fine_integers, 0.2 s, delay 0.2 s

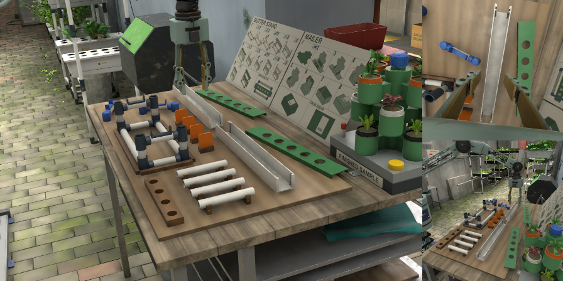R 984 365 107, -1 0 -100, 100 0 -1, 72. Base. Camera 476 -1287 628, 29 87 -39, 93 -35 -7
98396,36473,10696,-22155,-22230,134,7222,0,0,0

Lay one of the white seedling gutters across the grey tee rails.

98521,36503,10398,-22183,-22260,13,7222,3,-1,0
